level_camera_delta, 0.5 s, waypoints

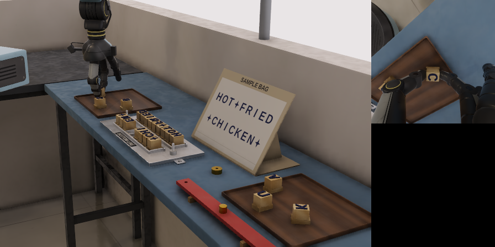R -293 499 1813, 1 100 4, 19 -4 98, 25, tips 0 -26 175, 30 117 163, 0 22 177, -30 116 163. Camera 535, 0 33 95, 100 0 0

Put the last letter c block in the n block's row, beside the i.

R501466500500499500485t500512496i500485510m500483494r500487508
